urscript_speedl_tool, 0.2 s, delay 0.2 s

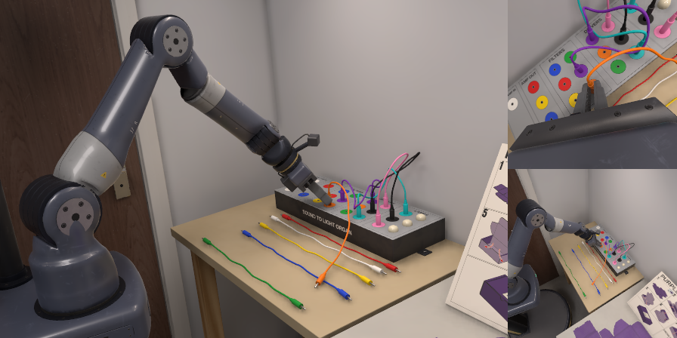R 123 480 1230, 62 78 8, 13 -1 -99, 9. Base. Camera 554, -3 30 95, 99 11 0

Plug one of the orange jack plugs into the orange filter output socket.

speedl(in_tool([0.000, 0.000, 0.000, 0.00, 0.00, 0.00]), a=5)
rq_move(199)
set_base([0.000, 0.000, 0.00])
